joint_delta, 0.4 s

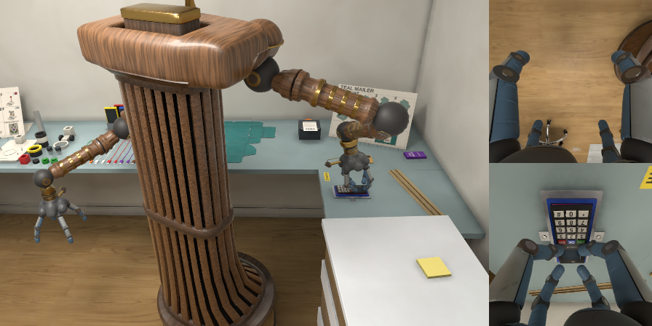R joints 86 80 -131 119 41 -68 69, 451 -517 825, 13 -25 -96, 95 -25 19, 45, tips 0 -32 177, 33 1 177, 0 33 178, -32 0 178. L joints 88 35 85 75 -35 -80 -1, -334 622 661, 0 0 -100, 96 -27 0, 195, tips 0 110 179, 110 0 179, 0 -110 179, -110 0 179. Torso joints 437. Base. Camera -1053 -930 1866, 70 48 -52, 54 -84 -4

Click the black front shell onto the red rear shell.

R502514505519500496511556t500469502i527498502m500527501r472500501 L499500500502500498500500 T499 B500500500
